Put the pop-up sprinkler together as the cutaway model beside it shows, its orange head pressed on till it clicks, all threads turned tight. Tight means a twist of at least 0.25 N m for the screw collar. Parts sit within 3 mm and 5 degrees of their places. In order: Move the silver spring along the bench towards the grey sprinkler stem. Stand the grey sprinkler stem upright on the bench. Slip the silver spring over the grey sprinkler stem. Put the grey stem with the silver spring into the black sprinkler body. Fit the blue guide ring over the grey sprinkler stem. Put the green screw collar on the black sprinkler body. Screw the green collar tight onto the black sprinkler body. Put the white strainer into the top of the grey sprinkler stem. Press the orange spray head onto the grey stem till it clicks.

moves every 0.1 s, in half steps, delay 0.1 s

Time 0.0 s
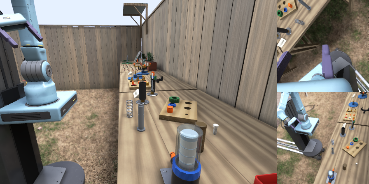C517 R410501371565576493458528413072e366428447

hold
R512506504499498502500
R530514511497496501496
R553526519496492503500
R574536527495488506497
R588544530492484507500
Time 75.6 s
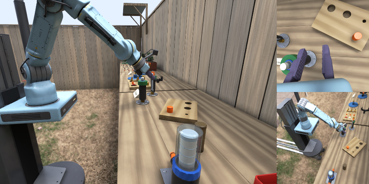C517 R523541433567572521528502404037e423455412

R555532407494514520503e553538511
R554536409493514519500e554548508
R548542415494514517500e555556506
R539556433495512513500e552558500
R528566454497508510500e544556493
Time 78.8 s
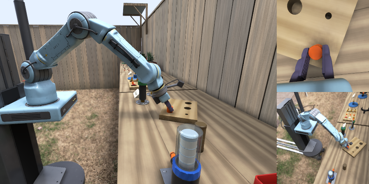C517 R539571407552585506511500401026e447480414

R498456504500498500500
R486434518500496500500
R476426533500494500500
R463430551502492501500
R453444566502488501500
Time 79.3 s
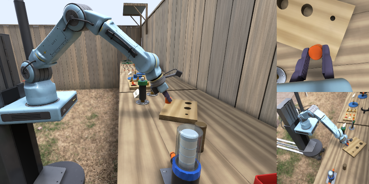C517 R536558410552585507514500401026e442471417

R444452577500486500500e451440522
R443456581500486500500e451444524
R441456580500486500500e452446527
R442458578499486502500
R443458576501486503500
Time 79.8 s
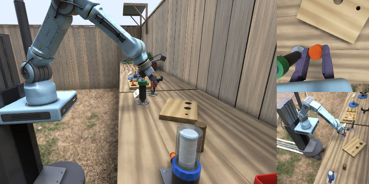C517 R521545431551585514526500403026e429454424

R444458579502486501500
R446462574500486500500
R452470567500488500500
R469494543500492500500
R485512519
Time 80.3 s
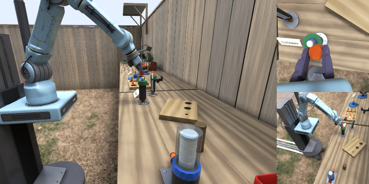C517 R506534451549585520538500408026e416443432

R496514507502498501500
R499506502
hold
hold
R514502507
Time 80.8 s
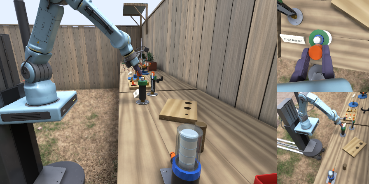C517 R504536453548585521540500408026e416443432

R527506514
R527510514
R516508508
R506512501
R502516501
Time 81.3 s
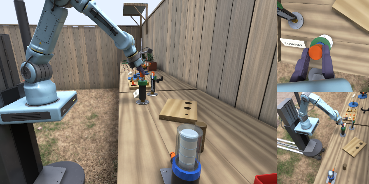C517 R509538455548585521540500408026e421446434

R500518500
R500516500
R500510500
hold
hold
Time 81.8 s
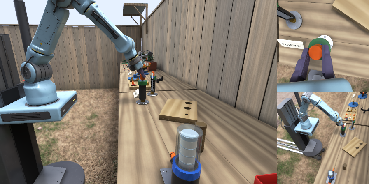C517 R509542456548585521540501408026e423447434

hold
R500508500
R500514500
R500518500
R500522500
R500526500
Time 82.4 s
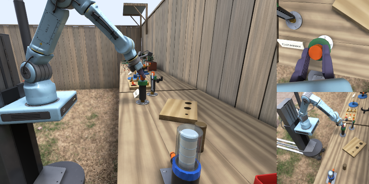C517 R509543456549584522540501408026e423448433

R500528500
R500528500
hold
hold
R500514500
R500506500
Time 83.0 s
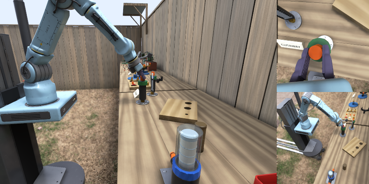C517 R509544456549584522540501408026e424448433

R500502500
R500498500
hold
R500496500
hold
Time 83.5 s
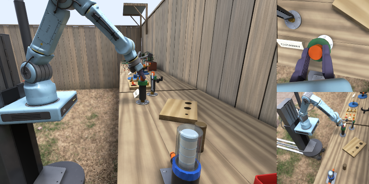C517 R510543456548585521540500408026e424448434

hold
R500500500
R500500500500500500520
hold
hold
hold
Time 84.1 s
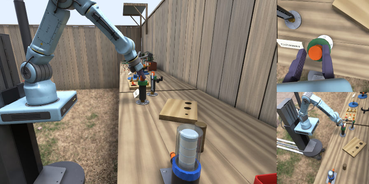C517 R510543456548585521540500408042e424448434

R501502498
R500500496
R500496496
R493480492
R485462490e471482492
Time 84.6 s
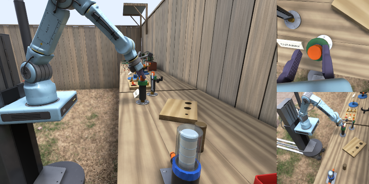C517 R509543455548585521540500408046e423448433

R477442488e454472494
R473430486500500500503e443468502
R469418486e436464507
R469416486e436466510
R476432490e450476510
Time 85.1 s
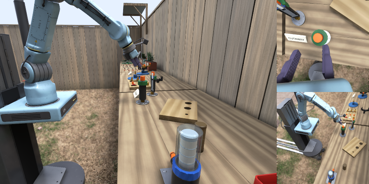C517 R502524451548585521540500408049e410440433

R485454494e467486508
R493478496e485494503
Re496498500
hold
hold
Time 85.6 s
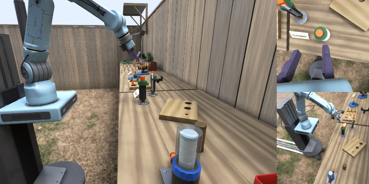C517 R499516450548585521540500408049e402436435

hold
hold
hold
hold
hold
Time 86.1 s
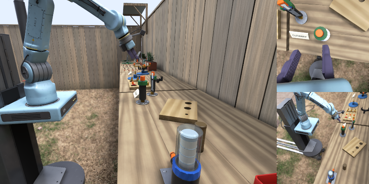C517 R499516450548585521540500408049e402436435

done
